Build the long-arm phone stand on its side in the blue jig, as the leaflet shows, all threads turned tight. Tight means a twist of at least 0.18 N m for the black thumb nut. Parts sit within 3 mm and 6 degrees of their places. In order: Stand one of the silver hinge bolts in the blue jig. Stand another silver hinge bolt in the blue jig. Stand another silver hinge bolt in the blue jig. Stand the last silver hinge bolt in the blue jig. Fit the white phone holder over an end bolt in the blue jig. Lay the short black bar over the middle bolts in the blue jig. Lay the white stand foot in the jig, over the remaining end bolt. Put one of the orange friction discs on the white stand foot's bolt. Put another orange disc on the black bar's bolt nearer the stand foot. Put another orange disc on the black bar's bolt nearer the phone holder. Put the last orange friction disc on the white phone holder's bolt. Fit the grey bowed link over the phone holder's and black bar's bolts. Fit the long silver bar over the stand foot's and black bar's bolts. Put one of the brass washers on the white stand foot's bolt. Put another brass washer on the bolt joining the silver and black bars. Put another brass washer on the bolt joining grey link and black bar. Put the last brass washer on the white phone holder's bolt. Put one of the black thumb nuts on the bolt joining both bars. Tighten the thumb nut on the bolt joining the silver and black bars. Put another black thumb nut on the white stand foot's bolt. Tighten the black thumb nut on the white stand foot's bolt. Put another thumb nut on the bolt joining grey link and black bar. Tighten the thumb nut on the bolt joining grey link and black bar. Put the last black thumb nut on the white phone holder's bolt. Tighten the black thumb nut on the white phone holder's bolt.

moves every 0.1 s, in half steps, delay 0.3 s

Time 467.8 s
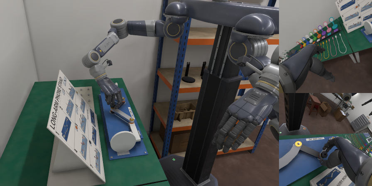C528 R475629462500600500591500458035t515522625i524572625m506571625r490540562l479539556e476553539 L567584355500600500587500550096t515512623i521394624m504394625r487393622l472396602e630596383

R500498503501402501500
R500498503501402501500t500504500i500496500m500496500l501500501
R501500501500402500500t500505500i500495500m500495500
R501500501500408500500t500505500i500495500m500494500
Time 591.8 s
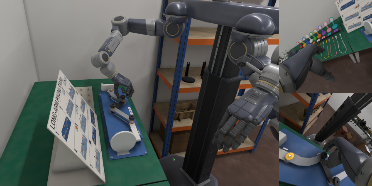C528 R486630485500600499591500541034t515522624i523571625m507572625r490540566l478540558e475550539 L568584355500600500587500550096t515512623i521394624m504394625r487393622l472396602e630596383

R501498501500408500500t500505500i500496500m500495500
R501500501500448500500t500505500i500495500m500495500
Rt500499500m500495500
Rt500499500i500495500m499500500
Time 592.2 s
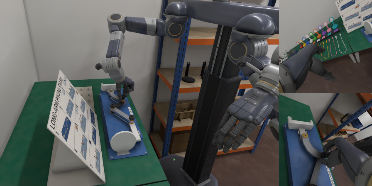C528 R486629485501600500536500593026t515527625i523567625m507567625r490540566l479539559e473545525 L568584355500600500587500550096t515512623i521394624m504394625r487393622l472396602e630596383

Rt500505499i500499500m500498499
R501500501t500514497i500498499m500497498r500500498l500500498
Rt501518495i499496498m500494497r500500497l501500497
Rt501516496i499495498m500493498
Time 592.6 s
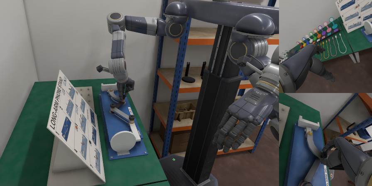C528 R486629485500600500529500596024t516526625i524563626m506565625r490540566l479539559e473544524 L568584355500600500587500550096t515512623i521394624m504394625r487393622l472396602e630596383

Ri499493498m500492497r500500497l501501497
R503498503499530501500r500500497
R503500503499568501500m499491497l500500498
R500500503500590500500t501515495r500500497l500500498
